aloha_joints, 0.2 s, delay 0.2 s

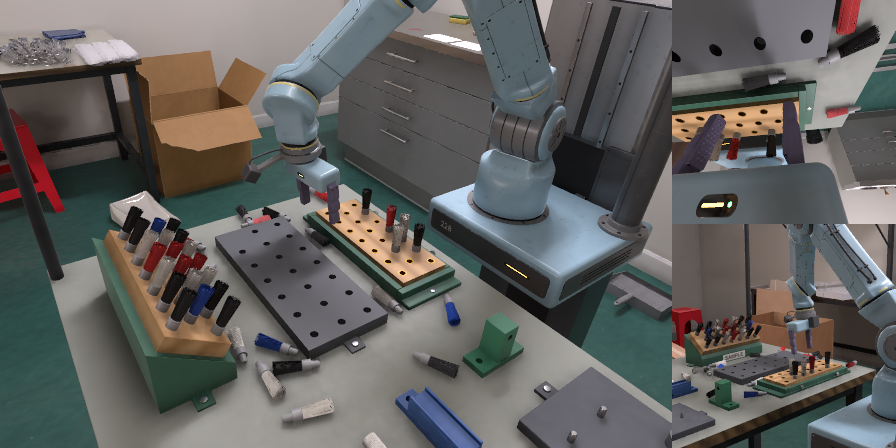R joints -13 36 -39 113 10 55 120, 478 -131 877, -14 -2 -99, 10 -100 1, 72. Torso joints 466. Base. Camera 879 525 1307, -49 -69 -53, -83 56 3
[-0.218, 0.636, -0.676, 1.976, 0.176, 0.956, 2.091, 1.00, 0.466, 0.000, 0.000, 0.000]

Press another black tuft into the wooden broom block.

[-0.173, 0.655, -0.651, 1.980, 0.245, 0.904, 2.069, 1.00, 0.466, 0.000, 0.000, 0.000]
